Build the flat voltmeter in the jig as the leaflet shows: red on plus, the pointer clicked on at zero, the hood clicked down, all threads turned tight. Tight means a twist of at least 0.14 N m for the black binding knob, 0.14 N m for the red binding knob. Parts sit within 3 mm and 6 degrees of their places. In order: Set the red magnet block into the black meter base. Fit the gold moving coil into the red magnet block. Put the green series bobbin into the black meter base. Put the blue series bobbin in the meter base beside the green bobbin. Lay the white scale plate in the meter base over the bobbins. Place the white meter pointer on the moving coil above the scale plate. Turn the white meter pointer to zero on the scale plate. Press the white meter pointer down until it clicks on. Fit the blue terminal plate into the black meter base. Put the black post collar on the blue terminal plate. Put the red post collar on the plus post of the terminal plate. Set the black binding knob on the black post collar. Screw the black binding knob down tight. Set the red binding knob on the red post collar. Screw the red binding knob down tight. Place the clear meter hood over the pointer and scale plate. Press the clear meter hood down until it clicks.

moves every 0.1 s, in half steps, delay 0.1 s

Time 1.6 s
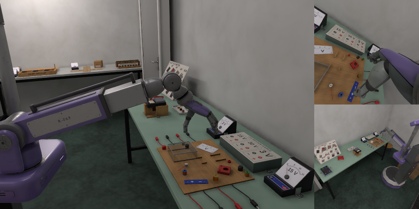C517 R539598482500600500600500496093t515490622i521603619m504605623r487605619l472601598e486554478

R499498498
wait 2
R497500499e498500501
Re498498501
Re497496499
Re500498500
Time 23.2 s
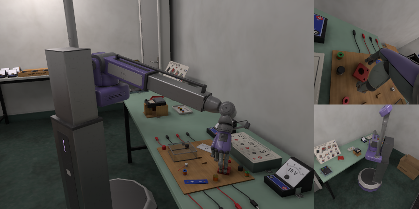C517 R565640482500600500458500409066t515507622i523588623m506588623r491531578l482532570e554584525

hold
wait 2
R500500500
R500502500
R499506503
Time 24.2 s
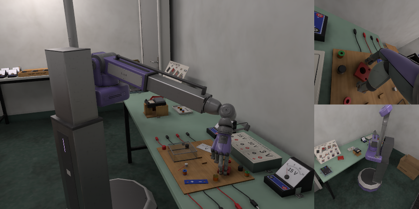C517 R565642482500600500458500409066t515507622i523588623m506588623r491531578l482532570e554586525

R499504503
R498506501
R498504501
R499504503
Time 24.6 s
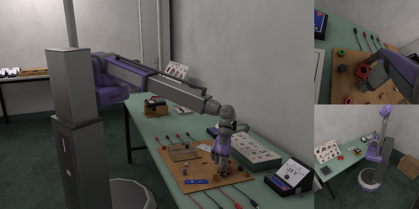C517 R565643482500600500458500409066t515507622i523588623m506588623r491531578l482532570e554587524

R499498503
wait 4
Rt499499500
hold
R501498502
R500496500500502500500t500502500i500501500m500498500
Rt500505500i500498500m500495500
hold
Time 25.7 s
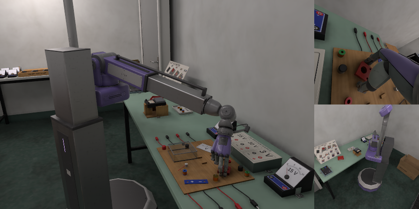C517 R565643482500600500457500410065t515508622i523589623m506587623r491531578l482532570e554587524

Ri500496500m500495500
Rt500502500i500496500m500495500
Ri500496500m500495500
Rt500502500i500496500m500495500
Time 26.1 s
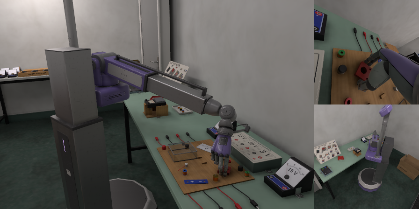C517 R565643482500600500457500410055t515512622i523584623m506580623r491531578l482532570e554587524

Rt500502500i500496500m500495500
Rt500503500i500496500m500499500
Rt500503500i500496500
Rt500499500i500496500
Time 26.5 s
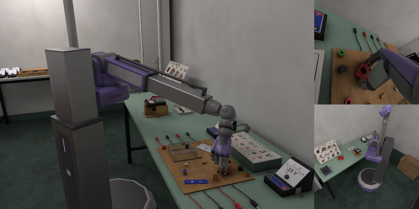C517 R565643482500600500457500410049t515514622i523578623m506578623r491531578l482532570e554587524

Ri500495500
Rt500506499i500498500m500496499
Rt501519496i500492499m500490497r500499497l501500497
Rt502530492i499487498m499485496r500499496l502499496
Rt503530492i499485498m499485496r500499496
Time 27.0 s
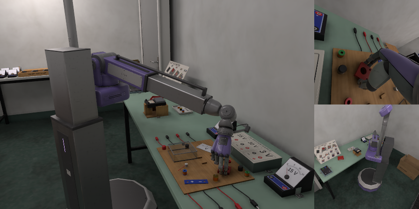C517 R565643482500600500457500410045t515516622i524576623m506576622r491530577l482532569e554587524

Rt503531491i498484497m499484495r500499496l502499496
R499494503r500499496l501499496
R501490502r500499496l501499496
R501480502r500499496l501500496
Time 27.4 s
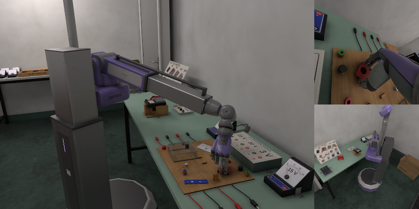C517 R565643482500600500457500410044t515516622i523576623m506575622r492529572l483530563e554587524

R499472503r500499496l501500497
R499474503r500499496l501500497
R498478501m500484496r500499496l500500498
R500486500
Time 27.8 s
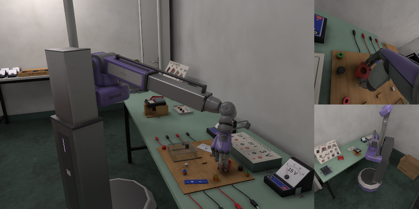C517 R565638482500600500457500410044t515516622i523576623m506575622r492528568l484530559e554583524

hold
Rr500500497l500501499
hold
hold
R499492513498496501500
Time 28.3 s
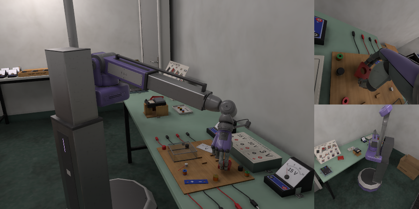C517 R565637482500600500457500410044t515516622i523575623m506575623r492528565l483531557e554582524

R500486529498490501500
R499478551500482500500
R499472571500474500500
R501464596500466500500
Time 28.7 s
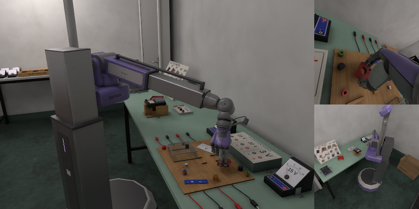C517 R565635489500600500466500406044t515516622i523575623m506575623r492528565l483531557e550579534

R502460613500458500500
R504458625500454500500
R505460629500454500500
R508464635502452499500
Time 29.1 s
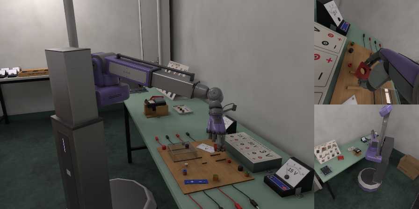C517 R565627512499600499495499400044t515516622i523575623m506575623r492528565l483531557e541572557

R510466636502452499500
R510468636502454499500
R510472636502456499500t502531491m500484495r500501498
R510474634502456499500
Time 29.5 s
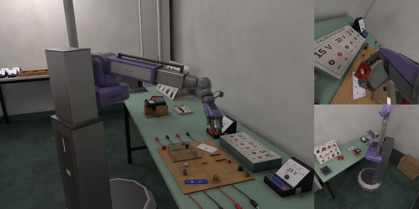C517 R567621540500600499528499404044t515516622i523575623m506575623r492528565l483531557e533567579

R510476636502456499500
R510478636502458499500
R509480638502460499500
R509484636502462499500
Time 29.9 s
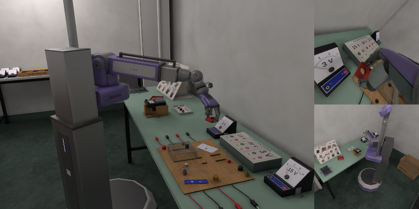C517 R569616568500600499555499417044t515516622i523575623m507575623r492528564l483531556e526563599

R509488636502464499500
R508494639503464501500
R507496637503466501500
R506498640502466499500
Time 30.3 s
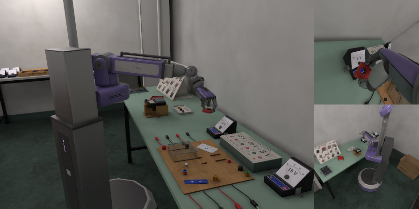C517 R571614596500600499575499434044t515516622i523575623m507575623r492528564l483531556e522561617

R505498638502468499500
R503500639503470501500
R502500637503472501500
R498500637502472499500
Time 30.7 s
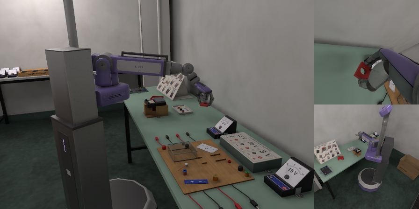C517 R571614624500600499588499452044t515516622i523575623m507575623r492528564l483531556e520561636

R493498637502474499500
R485498638503474501500
R480500636503474501500
R475500634503474501500
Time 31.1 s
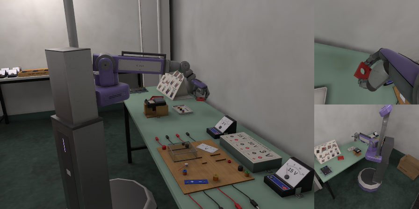C517 R569614652500600499595499469044t515516622i523575623m507575623r492528564l483531556e516561654

R469498632503474501500
R461498634502472499500
R455498630502472499500
R450498628501472502500
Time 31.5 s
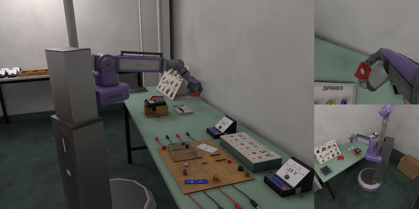C517 R562614680501600499599499488044t515516622i523575623m507575623r492528564l483531556e509561671

R446498625501472502500
R440498621503472501500
R431498621503470501500
R427496616503468501500
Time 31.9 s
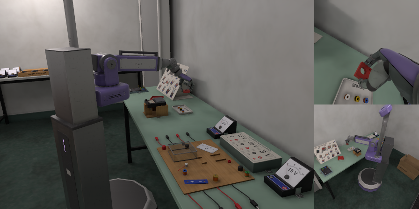C517 R550614705501600499600499508044t515516622i523575623m507575623r492528564l483531556e500561686

R423496616503466501500
R420496610503464501500
R418498609501464502500
R415498608501464502500
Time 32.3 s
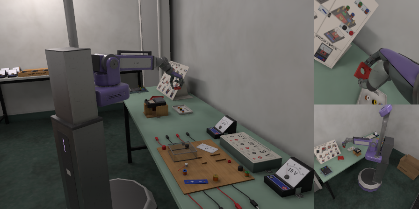C517 R534614728501600500595499532044t515516622i523575623m507575623r492528564l483531556e489561699

R415498608501462502500
R414498607503460501500
R414498607503460503500
R414500607502460504500
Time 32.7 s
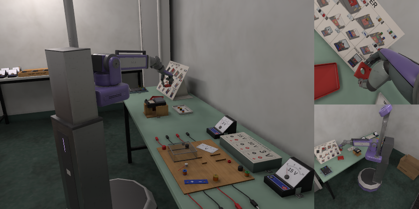C517 R516614750501600500583499556044t515516622i523575623m507575623r492528564l483531556e479561712

R415498608501458502500
R415498608503456501500
R414498607503454501500
R414500607501454502500
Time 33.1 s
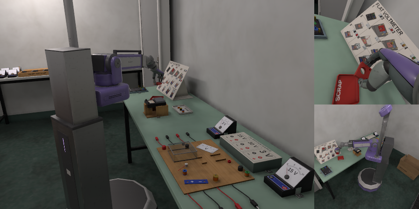C517 R498614772501600500563499578044t515516622i523575623m507575623r492528564l483531556e471561727

R415504608501452502500
R417512608502450504500
R419522607502450504500
R420528606503450501500
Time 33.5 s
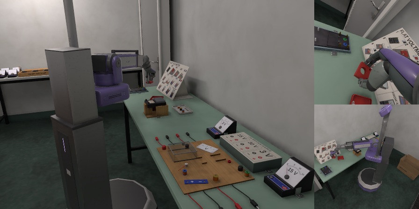C517 R480616794501600499532500595044t515516622i523575623m507575623r492528564l483531556e465564745

R422532605503450501500
R424536604501450502500
R429536600501452502500
R440532586501458502500
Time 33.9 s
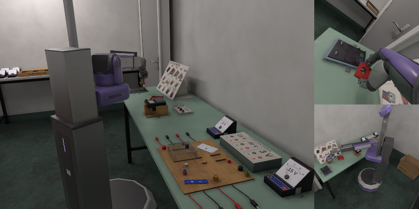C517 R464624815501600500498500600044t515516622i523575623m507575623r492528564l483531556e461570766

R452524570501466502500
R467516550501478502500
R479510531501486502500
R491504513501492502500
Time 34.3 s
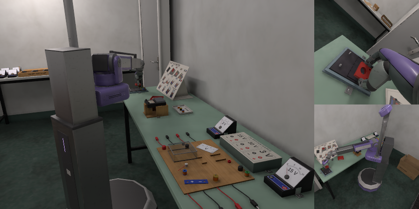C517 R455629828501600500477500597044t515516622i523575623m507575623r492528564l483531556e459574778

hold
hold
hold
R500496500
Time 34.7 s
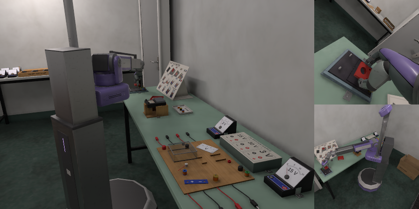C517 R454629829500600500474500597044t515516622i523575623m507575623r492528564l483531556e459575779

hold
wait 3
R500496496
R501496493
Rt504531491i500485498m499483495
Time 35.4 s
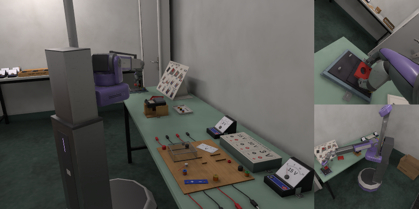C517 R454629829500600500474500597044t515516622i523575623m507575623r492528564l483531556e459575779

hold
hold
R501498506
R500502515
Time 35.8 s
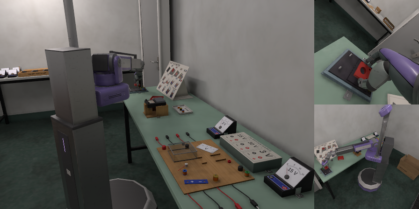C517 R454629829500600500474500597044t516516622i525575623m507575623r492528564l483531556e459575779

R500508520
R500514515
R502518510502500499500
R502516505
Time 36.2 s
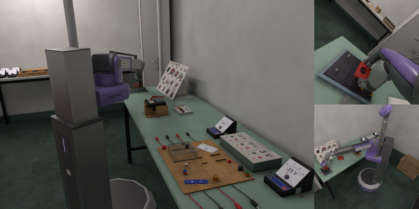C517 R454632833500600500474500597044t516516622i525575623m507575623r492528564l483531556e459578783

R501508502
hold
hold
hold
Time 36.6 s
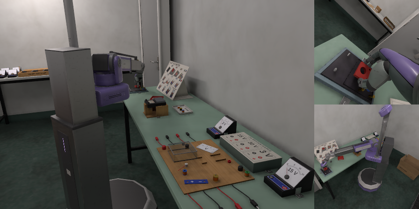C517 R454634834500600500474500597044t516516622i525575623m507575623r492528564l483531556e459579783

hold
R501498497
R501502497
R501504497
R499506498
R500504500
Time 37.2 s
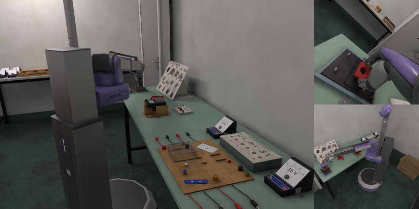C517 R454635834500600500474500597044t516516622i525575623m507575623r492528564l483531556e460581783

R499504498
R501502497
R501502497
R501504497
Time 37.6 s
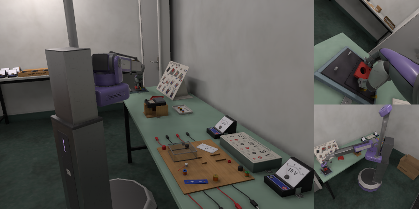C517 R454637834500600500474500597044t516516622i525575623m507575623r492528564l483531556e460582783

R499506498
R499506498
R499504498
R501504497
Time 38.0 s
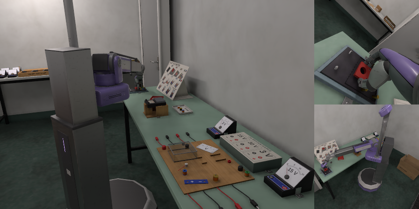C517 R454639834500600500474500597044t516516622i525575623m507575623r492528564l483531556e460584784

R501502497
R501500497
hold
hold
R498500496t500516497i499492499m499492498
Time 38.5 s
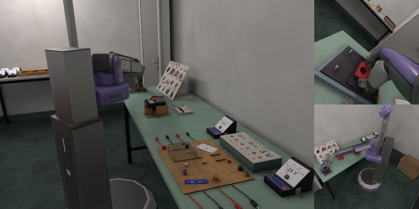C517 R454640834500600500474500597044t516516622i525575623m507575623r492528564l483531556e460584784

Rt500499500i500499500m500499500r500500499
Ri500501500m500501500r500500499
Rr499500500
Rt501500500i500501500m500501500r499500500
Rt500499500i500501500m500501500r500500499
Rt500495500i500505500m500505500r500500501l500500501
Ri500506500m500506500r500501505l500500502
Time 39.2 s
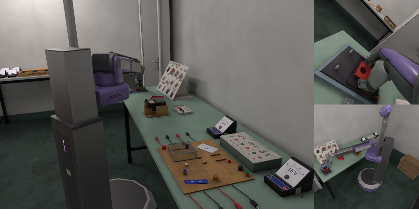C517 R454640834500600500474500597049t516514622i525578623m507578623r492528564l483531557e459584784

R501498497i499504500m500504500r500501506l500501507
Rt499498500r499503507l500500506
R501496497t499500500r499502508l500501510
R501494497r499501507
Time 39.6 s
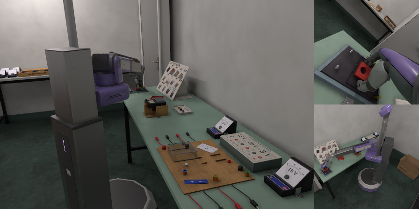C517 R454640834500600500474500597058t516510622i524583623m507583623r492530572l482531563e460584784

R500486500t499502500
R500474500t500502500r500500502
R499462498l500501502
R501454497
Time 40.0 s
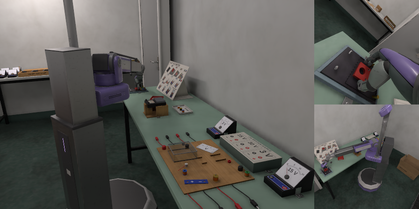C517 R454637834500600500474500597056t515512622i524583623m507583623r491531578l482532569e460581784

R501456497
R501464497l500500501
R499476498
R499488498
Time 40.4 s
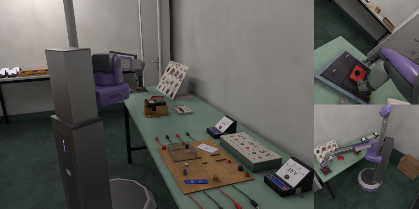C517 R454629834500600500474500597055t515512622i524583623m507583623r491531579l482532570e460575783

hold
hold
R508494488498506501500t500502500i500499500m500498500
R515490474498512501500t500505500i500496500m500494500
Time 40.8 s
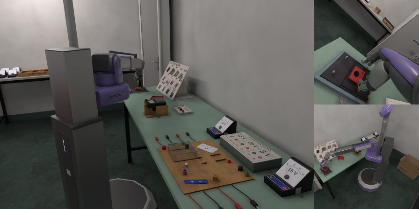C517 R455628833500600500476500597055t515513622i524583623m507582623r491531579l482532570e460574783

R526482455500520500500t500508500i500492500m500491500
R538476437500526500500t500509500i500490500m500494500
R550468416500536500500t500507500i500496500m500494500
R561464400500544500500i500496500
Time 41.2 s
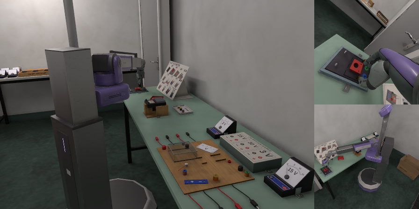C517 R462624821500600500494500600037t515522622i524573623m507574623r491531579l482532570e461570770

R570462392500550500500t501505498i500493499m500493498r500500498l501500500
R573464388500550500500t500499500i500498500m500499500r500500499l500500501
R576470387499550498500t500499500m500501500
R578476386499550498500
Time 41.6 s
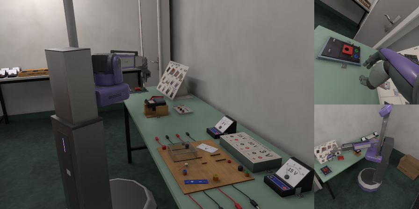C517 R477617799499600501529500596032t515524622i524570623m507570623r491531578l482532570e465564747

R581484387499548498500
R583490388497546499500
R583496388497546499500
R583498388497544499500
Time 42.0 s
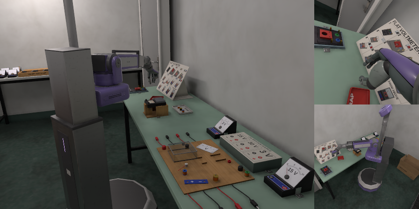C517 R494615776499600501559500581033t515523622i524571623m507572623r491531578l482532570e470562729

R586500389499542498500
R589500390499542498500
R591500389499542498500
R589500390497540499500
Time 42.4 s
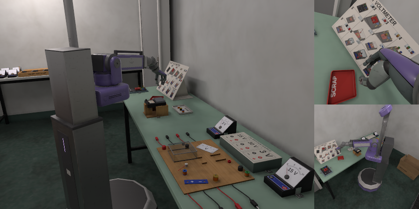C517 R512615754500600501580500560033t515523622i524571623m507572623r491531578l482532570e478562713

R590500392497538499500
R591500391497538499500
R591500391497536499500
R591500389497536499500
